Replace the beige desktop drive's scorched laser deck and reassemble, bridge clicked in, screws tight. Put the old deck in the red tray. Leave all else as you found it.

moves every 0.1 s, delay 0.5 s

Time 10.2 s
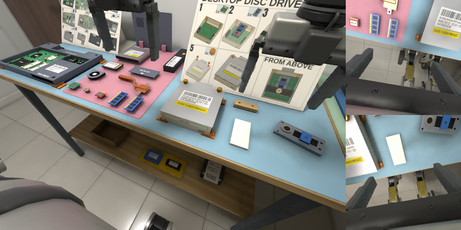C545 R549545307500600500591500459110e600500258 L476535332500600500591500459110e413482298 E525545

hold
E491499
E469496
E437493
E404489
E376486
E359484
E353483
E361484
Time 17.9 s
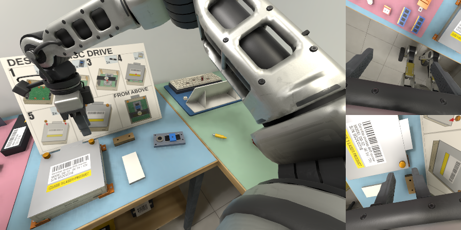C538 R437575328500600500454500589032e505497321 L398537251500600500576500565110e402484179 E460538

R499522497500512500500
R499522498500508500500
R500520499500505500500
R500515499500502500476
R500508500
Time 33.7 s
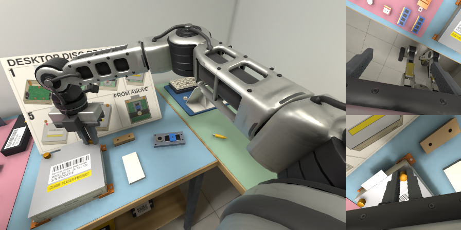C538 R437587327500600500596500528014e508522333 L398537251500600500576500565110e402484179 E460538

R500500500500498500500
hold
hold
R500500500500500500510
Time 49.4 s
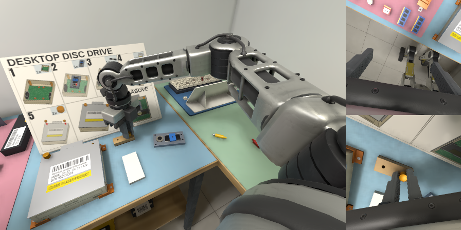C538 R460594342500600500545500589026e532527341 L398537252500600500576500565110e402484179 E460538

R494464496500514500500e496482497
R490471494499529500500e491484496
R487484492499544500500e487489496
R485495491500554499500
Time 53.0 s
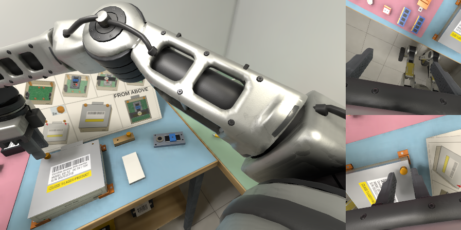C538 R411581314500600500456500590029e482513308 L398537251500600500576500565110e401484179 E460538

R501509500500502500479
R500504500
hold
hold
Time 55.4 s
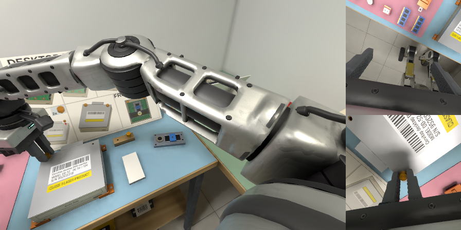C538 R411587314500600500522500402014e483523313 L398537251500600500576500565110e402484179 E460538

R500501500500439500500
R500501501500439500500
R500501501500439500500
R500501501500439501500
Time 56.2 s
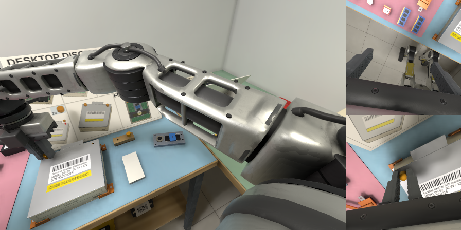C538 R411587314500600500590500543014e483526313 L398537252500600500576500565110e402484179 E460538

R500501500500500500510
hold
hold
hold
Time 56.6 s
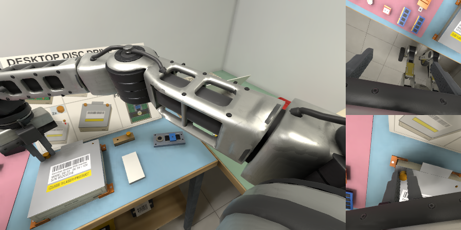C538 R411587314500600500555500584014e483527314 L398537252500600500576500565110e402484179 E460538

R500500500500504501500
R500500500500524500500
R500499501500547500500e500494499
R500499500500558500500
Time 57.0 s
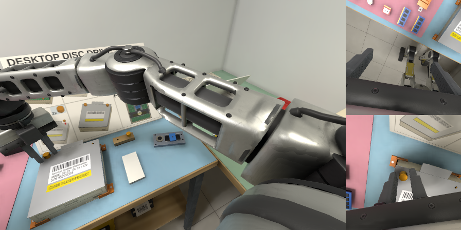C538 R411587314501600500555500584024e483527314 L398537251500600500576500565110e402484179 E460538

R500500500500560500500
R500500500500560500500
R500500500500560500500
R500500500500560500500
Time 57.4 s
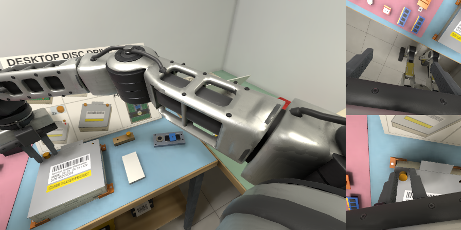C538 R411587314500600500580500560024e483526314 L398537252500600500576500565110e402484179 E460538

R500500500500560500500
R500500500500560500500
R500500500500560500500
R499500500500560500500
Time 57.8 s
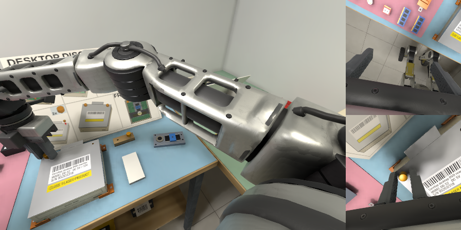C538 R411587314500600500597500477024e483525313 L398537251500600500576500565110e402484179 E460538

R499499500500560500500e499494497
R500500500500560500500
R501500500500560500500
R500500500500560500500
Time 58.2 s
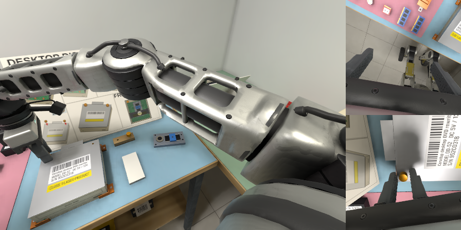C538 R411587314500600500544500410024e483524313 L398537251500600500576500565110e401484179 E460538

R500500500500560500500
R500500500500560500500
R500500500500560500500e499493496
R500500500500560500500
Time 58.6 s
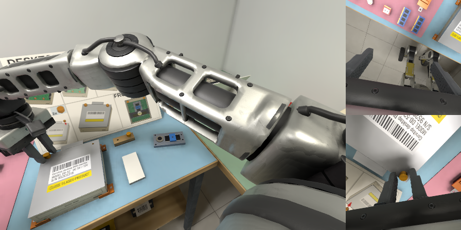C538 R411587314500600500459500409024e483522312 L398537251500600500576500565110e401484179 E460538

R500499500500560500500
R500500500499560500500
R500500500500560500500
R500500500500560500500
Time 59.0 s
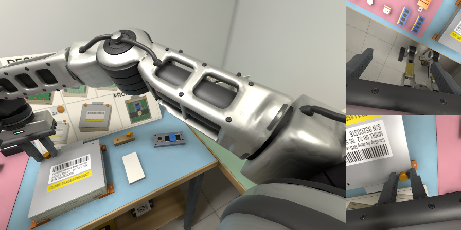C538 R411587314500600500403500474024e482520311 L398537251500600500576500565110e401484179 E460538

R500500500500556500484
R500500500499535500500
R500500500500513500500
hold
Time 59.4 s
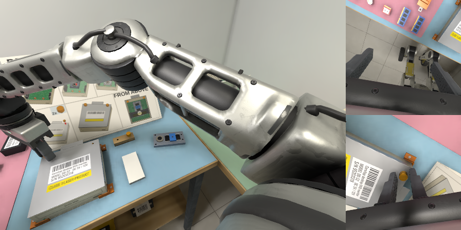C538 R411587314500600500419500558024e482517310 L398537251500600500576500565110e402484179 E460538

R500500500500496500500
R500500500500475500500
R500500500500452500500
R500500500500441500500
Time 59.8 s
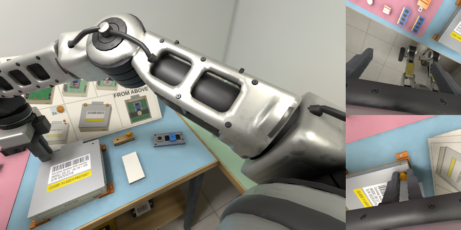C538 R411587314500600500460500592014e482516309 L398537251500600500576500565110e402484179 E460538

R500500500500439500500
R500500500500439500500
R500500500500439500500
R500500500500439500500e500502501
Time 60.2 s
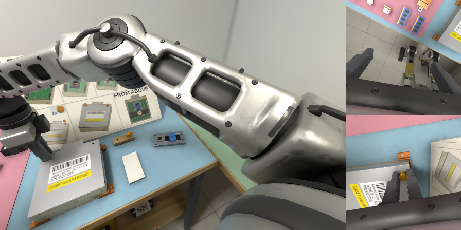C538 R411587314500600500430500572014e482517310 L398537251500600500576500565110e402484179 E460538

R500500500500439500500
R500500500500439500500
R500500500500439500500
R500500500500439500500
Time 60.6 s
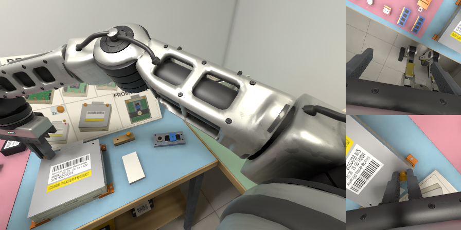C538 R411587314500600500400500491014e482520311 L398537251500600500576500565110e402484179 E460538

R501500500500439500500
R501500500500439501500
R501500500500439501500
R501500500500439500500
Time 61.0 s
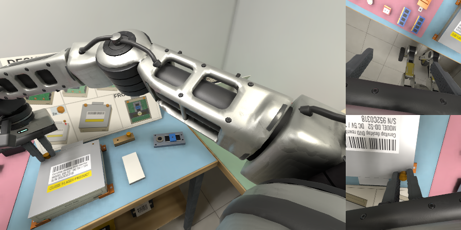C538 R411587314500600500445500416014e482522312 L398538251500600500576500565110e401484179 E460538

R501500500500439500500
R501500500500439500500
R500500500500439500500
R500500500500439500500
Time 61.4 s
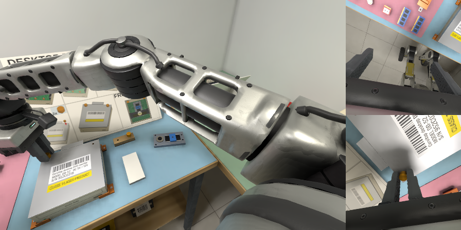C538 R411587314500600500531500405014e483523313 L398537251500600500576500565110e402484179 E460538

R500500500500439500500
R500500500500439500500
R500500500500439501500
R500500500500439501500
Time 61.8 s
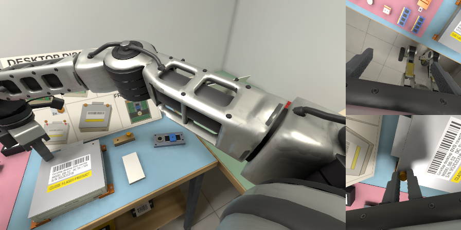C538 R411587314500600500594500465014e483525313 L398537251500600500576500565110e401484179 E460538

R500500500500443500500e500499499
R500500500500464500500
hold
R500500500500498500500
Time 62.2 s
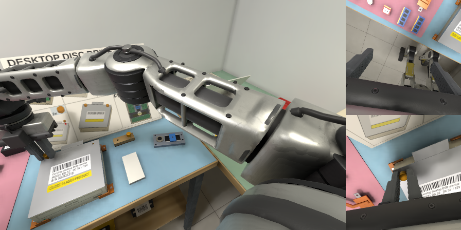C538 R411587314500600500586500551014e483527314 L398537251500600500576500565110e401484179 E460538

hold
hold
R500500500500500500510
hold
